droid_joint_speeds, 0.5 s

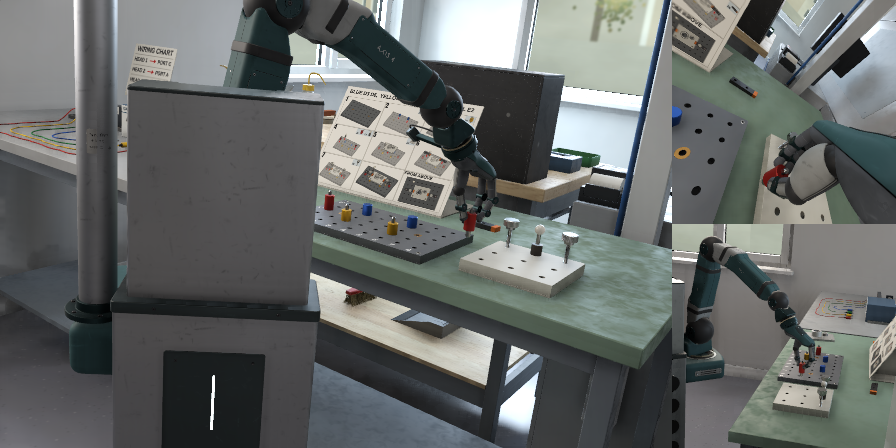R joints 67 3 117 23 -1, 270 -449 947, -1 -1 -100, 41 -91 0, 14, tips 15 33 124, 22 62 125, 4 62 125. Torso joints 480. Base. Camera -976 -55 1272, 96 -10 -28, -8 -99 9

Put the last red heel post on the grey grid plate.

[-0.28, 0.05, 0.07, -0.10, 0.01, 1.00, 0.000, 0.000, 0.000, 0.000, 0.000, 0.000, 0.000, 0.000, 0.000, 0.000, 0.000, 0.000, 0.000]
